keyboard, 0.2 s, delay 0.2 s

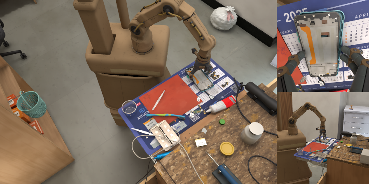R 204 957 652, -2 100 -1, 91 2 41, 69, tips 0 -42 121, 10 40 120, -10 41 120. Camera 981, -9 85 51, 99 10 0

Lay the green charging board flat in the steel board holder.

> a1 r8 z3
